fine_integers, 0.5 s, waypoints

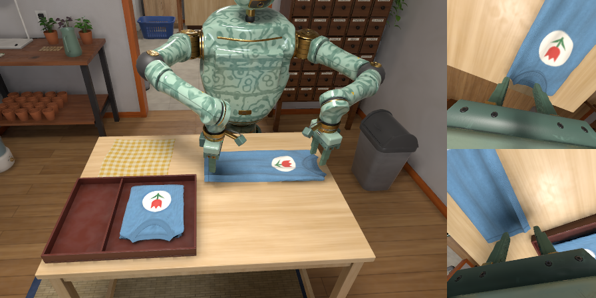R 562 -157 850, -14 -1 -99, 96 -23 -14, 50. L 549 199 853, -6 0 -100, -97 -24 6, 50. Base. Camera 1326 -186 1479, -80 6 -60, 6 100 2
56195,-15658,85027,-23918,-18981,1765,5020,54850,19893,85307,24421,-19159,-796,4954,0,0,0

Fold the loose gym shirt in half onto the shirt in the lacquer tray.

56550,-11233,84744,-27332,-13988,2019,5020,49692,16338,85078,28189,-14102,197,4954,15,15,3
